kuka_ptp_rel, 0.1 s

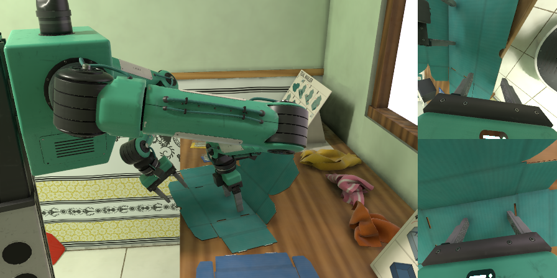R joints 80 18 -116 103 -121 66 -80, 507 -27 21, 20 -1 -98, -5 -100 0, 90. L joints 67 23 -128 132 11 -94 34, 348 87 30, 58 -3 -81, -81 4 -58, 65. Torso joints 691. Base. Camera 16 -983 674, 36 85 -38, 92 -40 -1

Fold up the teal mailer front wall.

R: PTP_REL {A1 -0.61, A2 -0.11, A3 -0.32, A4 -0.71, A5 -0.48, A6 -0.52, A7 -0.12}
L: PTP_REL {A1 0.14, A2 0.07, A3 -0.14, A4 -2.05, A5 -0.07, A6 2.09, A7 -0.40}
L: GRIP(59.8)
SET_torso({t1 1.6})
